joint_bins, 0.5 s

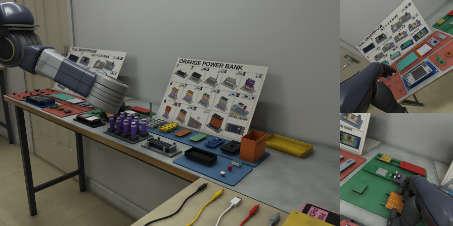R joints 62 67 -106 112 38 -49 74, 467 -118 12, 0 39 -92, 100 -1 0, 23, tips 17 20 107, 17 72 108, 6 44 71, -10 40 63, -21 39 56. L joints -76 -66 146 125 93 -112 8, 268 392 236, 0 0 -100, -100 0 0, 96, tips 15 12 123, 21 -106 124, 4 -106 125, -13 -107 122, -28 -104 102. Torso joints 526. Base. Camera -256 -1059 385, 74 61 -29, 64 -76 3

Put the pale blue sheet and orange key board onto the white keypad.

171 122 100 188 87 111 145 21 128 128 128 128 128 128 128 128 125 128 128 126 128 128 126 128 127 128 128 128 128 128 255 128 128 128 128 128 128 128 128 128 128 128 128 128 128 128 127 128 128 128
